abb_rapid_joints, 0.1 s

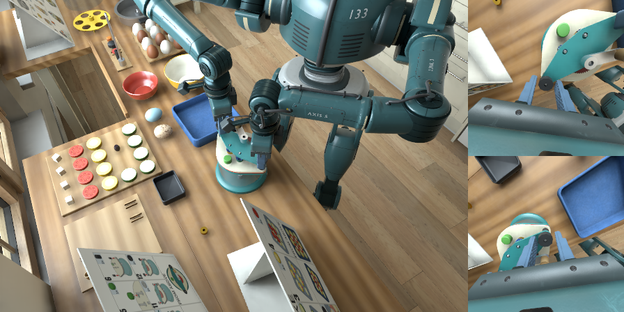R joints 121 53 -125 129 -81 71 124, 348 -206 152, 0 0 -100, -82 -58 0, 36. L joints 91 5 -91 88 92 -89 6, 415 -61 152, 0 0 -100, -98 -22 0, 36. Torso joints 444. Base. Camera 921 92 869, -54 -25 -80, -38 92 -3
T_ROB_R: MoveAbsJ [121.5,52.6,-125.5,129.0,-81.1,71.3,123.7], vmax, fine, tool0;
T_ROB_R: g_MoveTo 35.9;
T_ROB_L: MoveAbsJ [91.4,4.6,-91.3,87.9,91.5,-89.2,5.9], vmax, fine, tool0;
T_ROB_L: g_MoveTo 36.2;
Set_torso [443.6];
Set_base [0.0,0.0,0.0];

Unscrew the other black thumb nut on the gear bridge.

T_ROB_R: MoveAbsJ [123.0,52.0,-127.1,128.9,-80.3,70.3,148.4], vmax, fine, tool0;
T_ROB_R: g_MoveTo 23.9;
T_ROB_L: MoveAbsJ [90.9,4.8,-90.5,88.0,91.2,-89.5,-19.2], vmax, fine, tool0;
T_ROB_L: g_MoveTo 23.2;
Set_torso [442.5];
